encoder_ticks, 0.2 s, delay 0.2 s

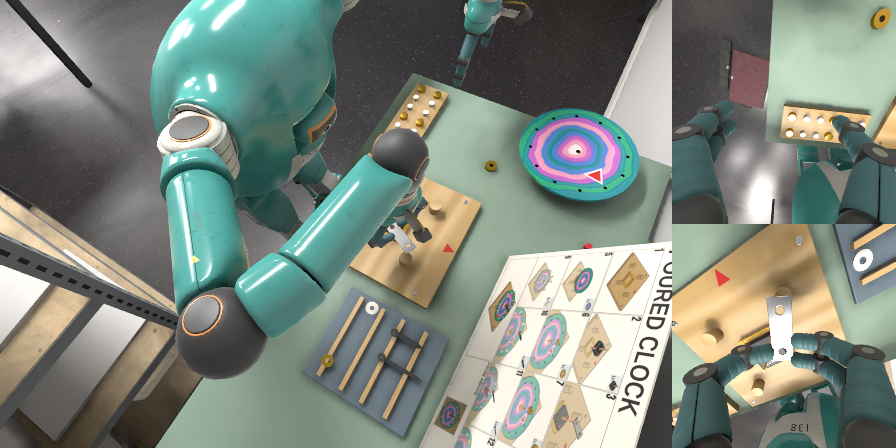R joints 121 74 -79 129 -74 85 20, 390 -157 930, 0 0 -100, -50 -87 0, 16, tips 0 -18 130, 12 14 131, -12 14 131. L joints 110 90 -61 129 -69 96 -23, 383 244 974, 0 0 -100, -1 -100 0, 110, tips 0 64 146, 12 -63 147, -12 -63 146. Torso joints 388. Base. Camera 489 -436 1594, -27 33 -90, 88 46 -10
3426,2894,1153,3510,1206,3018,2278,16,0,-18,130,12,14,131,-12,14,131,3297,3071,1359,3516,1267,3137,1783,110,0,64,146,12,-63,147,-12,-63,146,388,0,0,2048

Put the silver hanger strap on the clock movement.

3424,2813,1168,3520,1202,3019,2087,1,0,-14,128,12,12,129,-12,10,130,3293,3069,1356,3516,1264,3134,1782,110,0,64,146,12,-63,147,-12,-63,147,390,0,0,2048
